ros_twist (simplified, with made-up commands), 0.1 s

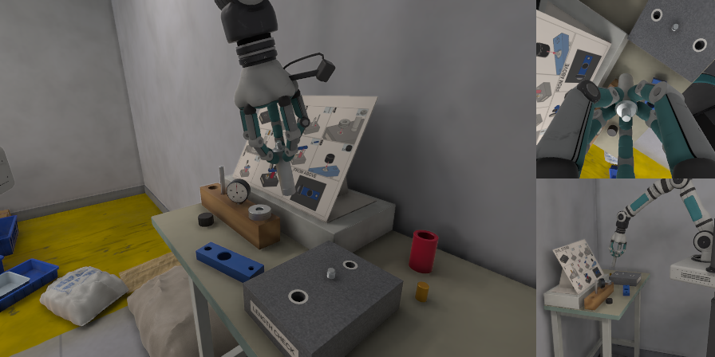R 622 87 232, 24 5 -97, -97 6 -23, 20, tips 0 -17 145, 17 -6 146, 10 15 146, -10 14 145, -16 -5 145. Camera 470 -358 342, 26 91 -32, 96 -29 -2

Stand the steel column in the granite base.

twist: {linear: {x: 0.070, y: -0.237, z: -0.025}, angular: {x: -0.02, y: 0.53, z: -0.38}}
gripper: {position: 0.018}
thumb: {thumb_x: 0.000, thumb_y: 0.000, thumb_z: 0.000}
index: {index_x: 0.000, index_y: 0.000, index_z: 0.000}
middle: {middle_x: 0.000, middle_y: 0.000, middle_z: 0.000}
ring: {ring_x: 0.000, ring_y: 0.000, ring_z: 0.000}
little: {little_x: 0.000, little_y: 0.000, little_z: 0.000}
